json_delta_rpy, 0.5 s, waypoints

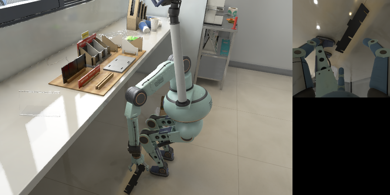R 113 291 238, -3 -33 -94, 98 -22 4, 120, tips 0 -68 147, 59 34 147, -58 34 146. Base. Camera -254 1450 1544, 25 -82 -52, -95 -32 5

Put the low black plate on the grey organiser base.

{"arm": {"position": {"x": 1.2, "y": -0.3, "z": -69.6}, "grip": 0.85, "thumb": {"thumb_x": 0.0, "thumb_y": 0.2, "thumb_z": -0.3}, "index": {"index_x": 0.3, "index_y": 0.0, "index_z": 0.4}, "middle": {"middle_x": -0.1, "middle_y": 0.0, "middle_z": -0.1}}, "base": {"forward": -0.1, "left": 0.1, "turn_left": 0.0}}
